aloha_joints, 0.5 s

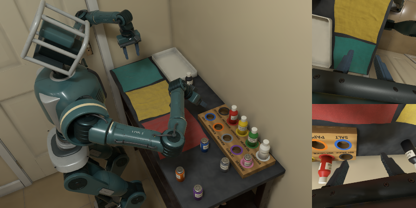R joints 74 34 -80 100 -130 69 -130, 571 -90 913, 56 17 -81, -32 95 -2, 79. L joints 107 61 -86 119 -74 102 -29, 373 246 1056, 1 -1 -100, -100 -1 -1, 50. Torso joints 369. Base. Camera 89 -1001 1897, 21 69 -69, 92 -38 -11
[1.873, 1.070, -1.506, 2.084, -1.285, 1.772, -0.515, 0.46, 1.288, 0.598, -1.402, 1.744, -2.274, 1.204, -2.268, 0.72, 0.369, 0.000, 0.000, 0.000]

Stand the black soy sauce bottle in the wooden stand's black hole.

[1.873, 1.070, -1.505, 2.084, -1.284, 1.772, -0.515, 0.46, 1.297, 0.342, -1.444, 1.584, -2.250, 1.210, -2.298, 0.72, 0.369, 0.000, 0.000, 0.000]
